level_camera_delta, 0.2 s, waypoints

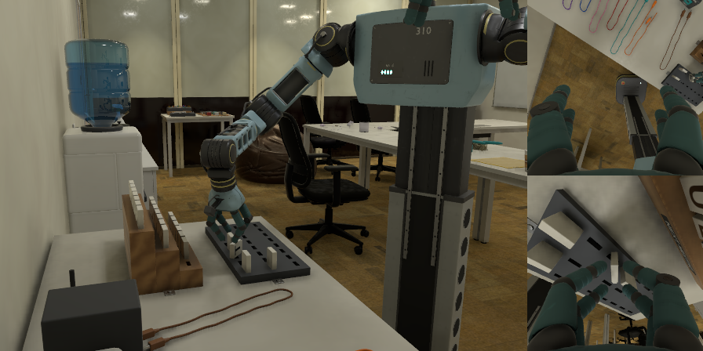R -78 380 1116, 11 96 27, -92 -1 39, 19, tips 19 -18 131, 19 18 131, -19 18 131, -19 -18 131. L 280 -93 698, 0 100 0, -77 0 64, 112, tips 19 66 131, 19 -66 131, -19 -66 131, -19 66 131. Base. Camera 468, 0 20 98, 100 -1 0

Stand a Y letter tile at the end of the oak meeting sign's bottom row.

R501506501500501500499t500500500i500500500m500500500r500500500 L500500500500500500500 B500500500
